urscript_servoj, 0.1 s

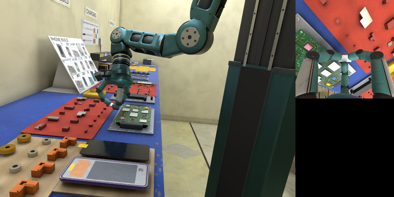R joints 52 7 87 25 -113 42, 316 -237 37, 12 -16 -98, -2 -99 16, 18, tips 0 -17 136, 16 9 137, -15 8 137. Torso joints 813. Base. Camera 474 457 262, -38 -89 -25, -93 37 9
servoj([0.9157, 0.1197, 1.5185, 0.4423, -1.9787, 0.7263])
rq_move(224)
set_thumb([0.000, -0.017, 0.136])
set_index([0.016, 0.009, 0.137])
set_middle([-0.015, 0.008, 0.137])
set_torso([0.813])
set_base([0.000, 0.000, 0.0000])

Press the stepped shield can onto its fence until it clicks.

servoj([0.9869, 0.0098, 1.6505, 0.5705, -1.9773, 1.0025])
rq_move(250)
set_thumb([0.000, -0.014, 0.134])
set_index([0.011, 0.006, 0.133])
set_middle([-0.010, 0.006, 0.133])
